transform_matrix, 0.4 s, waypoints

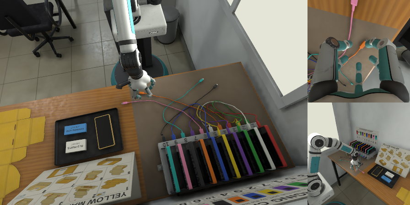R 536 9 865, 5 11 -99, -75 66 4, 62, tips 0 -39 147, 37 -12 147, 23 32 147, -23 31 147, -37 -12 147. Base. Camera 921 6 1599, -39 5 -92, 18 98 -2
matrix: -0.656 -0.753 0.048 0.536 -0.746 0.657 0.112 0.009 -0.116 0.038 -0.993 0.865; gripper: 0.062; thumb: 0.000 -0.039 0.147; index: 0.037 -0.012 0.147; middle: 0.023 0.032 0.147; ring: -0.023 0.031 0.147; little: -0.037 -0.012 0.147
base: 0.000 0.000 0.000

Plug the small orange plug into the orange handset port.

matrix: -0.649 -0.759 0.048 0.536 -0.751 0.650 0.114 0.015 -0.118 0.038 -0.992 0.845; thumb: 0.000 -0.039 0.146; index: 0.038 -0.012 0.146; middle: 0.024 0.032 0.146; ring: -0.023 0.032 0.147
